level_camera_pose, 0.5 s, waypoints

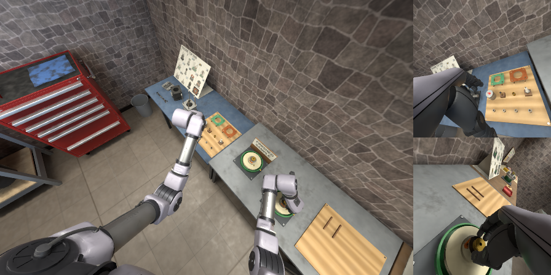R 435 817 52, -1 100 0, 72 1 -69, 29, tips 15 25 125, 22 69 126, 5 69 125, -11 41 66, -27 38 59. L -47 654 431, 0 100 0, -36 0 -93, 96, tips 15 12 123, 26 -105 124, 5 -106 125, -16 -106 122, -40 -102 103. Base. Camera 897, 0 88 48, 100 0 0
R609704263499600500572501431029t500500500i500500500m500500500r500500500l500500500 L488663358500600500464500407096t500500500i500500500m500500500r500500500l500500500 B500500500

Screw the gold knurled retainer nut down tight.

R608704263499600500590501543029 L488664358
